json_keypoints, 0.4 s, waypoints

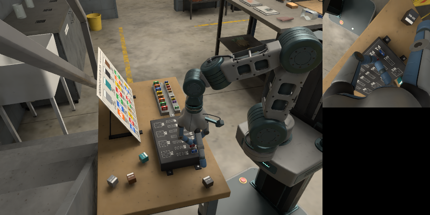R 396 -81 82, 0 1 -100, 96 -27 0, 0, tips 0 -11 155, 123 0 139, 0 7 153, -123 0 139. Base. Camera 760 437 745, -33 -71 -62, -89 46 -5
{"arm": {"points": [396.1, -81.7, 202.4, 386.4, -78.3, 82.5, 405.7, -83.7, 82.4], "thumb": [0.0, -10.5, 154.5], "index": [122.8, 0.0, 139.2], "middle": [0.0, 7.3, 153.2], "ring": [-122.7, 0.0, 139.2]}, "base": [0.0, 0.0, 0.000]}

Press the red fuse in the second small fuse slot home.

{"arm": {"points": [395.9, -82.4, 188.0, 386.2, -79.0, 68.0, 405.5, -84.4, 67.9], "thumb": [0.0, -11.5, 155.8], "index": [122.5, 0.0, 139.1], "middle": [0.0, 9.4, 155.3], "ring": [-123.5, 0.0, 139.2]}}
